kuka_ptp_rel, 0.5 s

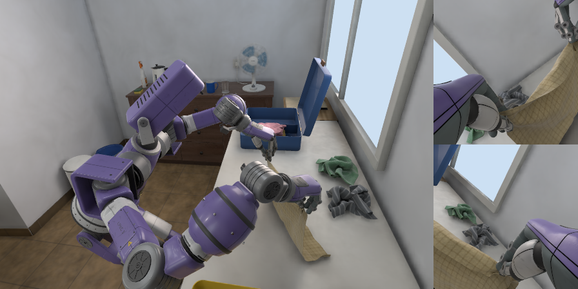R joints 119 47 -56 91 86 -67 9, 631 -140 203, 14 26 -96, 80 54 26, 0, tips 14 46 124, 22 49 125, 6 55 126, -13 47 122. L joints 130 39 -66 123 58 -100 72, 530 82 203, 22 -1 -98, -98 3 -22, 0, tips 14 -45 125, 22 -53 126, 3 -48 125, -13 -47 121. Torso joints 282. Base. Camera 555 -680 690, -23 84 -49, 97 22 -7

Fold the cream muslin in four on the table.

R: PTP_REL {A1 -6.73, A2 8.52, A3 1.20, A4 11.29, A5 -0.14, A6 4.11, A7 2.46}
L: PTP_REL {A1 -1.66, A2 -1.06, A3 -3.63, A4 8.84, A5 -2.20, A6 -2.83, A7 9.48}
L: GRIP(0.5)
